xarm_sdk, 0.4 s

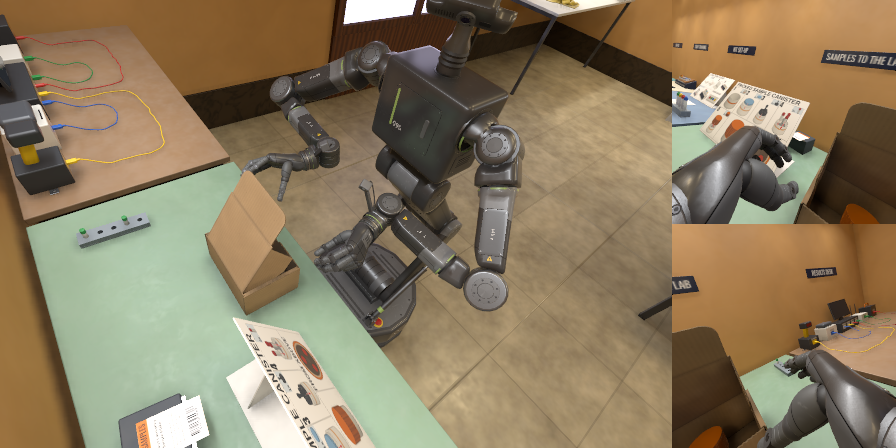R 442 -149 959, 81 35 -47, 52 -79 33, 96, tips 15 -12 123, 22 105 124, 4 106 126, -13 103 122, -28 99 105. L 442 135 961, 82 -33 -47, -51 -79 -34, 27, tips 15 -26 125, 23 -68 125, 6 -68 125, -10 -40 66, -21 -39 60. Base. Camera 774 483 1648, -47 -46 -76, -80 59 14
right.set_servo_cartesian([441.7, -149.1, 958.8, 144.7, -55.0, 63.8])
right.set_gripper_position(850)
right.move_thumb(15.3, -11.6, 123.2)
right.move_index(21.5, 105.4, 124.4)
right.move_middle(3.9, 105.9, 125.7)
right.move_ring(-12.5, 103.4, 122.0)
right.move_little(-28.0, 99.3, 104.8)
left.set_servo_cartesian([441.8, 134.6, 961.0, -144.1, -54.5, -63.4])
left.set_gripper_position(236)
left.move_thumb(15.4, -25.9, 124.8)
left.move_index(23.5, -67.5, 125.1)
left.move_middle(5.9, -67.6, 125.0)
left.move_ring(-9.8, -40.5, 65.8)
left.move_little(-21.2, -38.7, 59.8)
base.move(0.0, 0.0, 0.0)

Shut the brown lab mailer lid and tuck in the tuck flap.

right.set_servo_cartesian([464.5, -155.4, 957.0, 161.3, -56.5, 57.1])
right.move_thumb(15.5, -11.2, 123.5)
right.move_index(21.4, 105.4, 124.5)
right.move_middle(3.7, 105.6, 126.0)
right.move_ring(-12.9, 106.7, 122.0)
right.move_little(-27.8, 104.1, 102.4)
left.set_servo_cartesian([440.1, 113.8, 981.8, -141.5, -48.8, -68.9])
left.set_gripper_position(235)
left.move_thumb(15.2, -26.0, 124.8)
left.move_index(23.5, -67.4, 125.1)
left.move_middle(5.9, -66.8, 125.1)
left.move_ring(-9.8, -39.9, 66.3)
left.move_little(-20.9, -38.7, 59.8)
base.move(0.0, -0.1, 0.0)
